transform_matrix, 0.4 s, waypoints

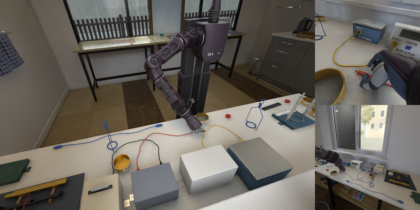R 436 -226 18, -7 52 -85, 99 12 -1, 13, tips 14 21 90, 14 58 91, 5 36 62, -8 34 55, -18 33 50. Base. Camera 946 -598 616, -79 19 -58, 26 97 -4
matrix: -0.096 0.993 -0.067 0.436 0.846 0.117 0.520 -0.226 0.524 -0.007 -0.852 0.018; gripper: 0.013; thumb: 0.014 0.021 0.090; index: 0.014 0.058 0.091; middle: 0.005 0.036 0.062; ring: -0.008 0.034 0.055; little: -0.018 0.033 0.050
base: 0.000 0.000 0.000

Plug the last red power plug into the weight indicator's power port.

matrix: -0.096 0.993 -0.065 0.434 0.847 0.115 0.519 -0.222 0.523 -0.006 -0.852 -0.002; index: 0.015 0.059 0.091
